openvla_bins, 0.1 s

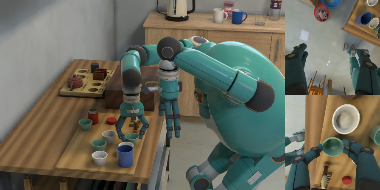R -40 155 1741, 0 92 39, -99 6 -15, 45, tips 0 -31 145, 12 31 147, -12 31 146. L 76 83 1411, 0 92 40, -21 -39 90, 126, tips 0 75 145, 12 -74 147, -12 -74 147. Base. Camera 876, 0 -92 -39

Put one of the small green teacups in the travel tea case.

127 118 127 128 128 128 61 128 128 128 128 128 128 128 128 128 128 128 128 128 128 128 255 128 128 128 128 128 128 128 128 128 128 128 128
